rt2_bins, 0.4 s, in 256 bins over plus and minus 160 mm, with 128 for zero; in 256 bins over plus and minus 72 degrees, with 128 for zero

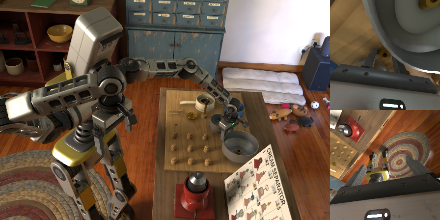R 354 -192 1330, 0 0 -100, 0 -100 0, 110. L 444 531 805, 0 0 -100, -25 -97 0, 44. Base. Camera 840 -676 2036, -41 63 -66, 82 57 4

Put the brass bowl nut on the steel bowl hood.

0 128 128 128 128 128 128 0 128 129 127 128 128 128 202 128 128 128
